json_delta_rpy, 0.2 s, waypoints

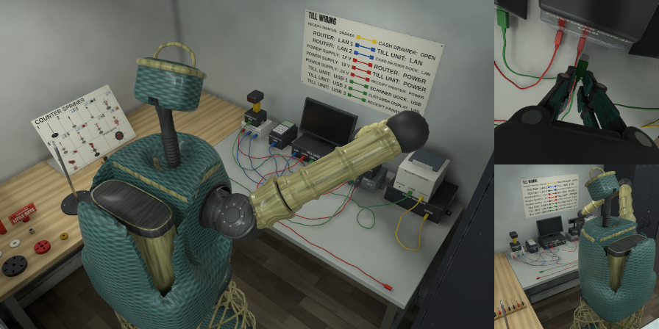R 730 -345 103, 5 0 -100, -11 -99 0, 15. Base. Camera -584 -715 1314, 62 44 -65, 56 -83 -3

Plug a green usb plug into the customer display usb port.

{"arm": {"position": {"x": 3.6, "y": 0.8, "z": -0.5}, "rotation": {"roll": 0.0, "pitch": 0.0, "yaw": 0.2}, "grip": 0.07}}
